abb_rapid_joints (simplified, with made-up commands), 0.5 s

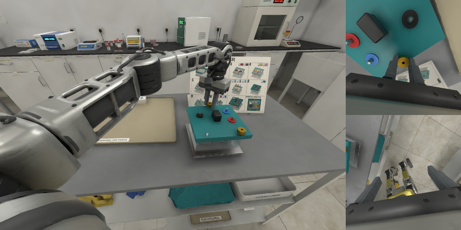R joints 139 57 -100 108 -53 111 -107, 330 -250 360, 0 0 -100, -29 -96 0, 110. L joints 93 11 -90 39 -88 92 -167, 611 144 136, 0 0 -100, 25 97 0, 24. Torso joints 416. Base. Camera 114 43 452, 68 39 -62, 50 -86 0
T_ROB_R: MoveAbsJ [139.4,56.8,-99.8,108.4,-53.5,110.9,-106.8], v10, fine, tool0;
T_ROB_R: g_MoveTo 110.0;
T_ROB_L: MoveAbsJ [92.6,11.1,-90.3,38.5,-88.4,91.9,-166.9], v10, fine, tool0;
T_ROB_L: g_MoveTo 24.4;
Set_torso [416.5];
Set_base [0.0,0.0,0.0];

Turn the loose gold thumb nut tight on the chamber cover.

T_ROB_L: MoveAbsJ [92.6,11.3,-90.4,38.8,-88.5,91.7,-144.2], v10, fine, tool0;
T_ROB_L: g_MoveTo 39.4;
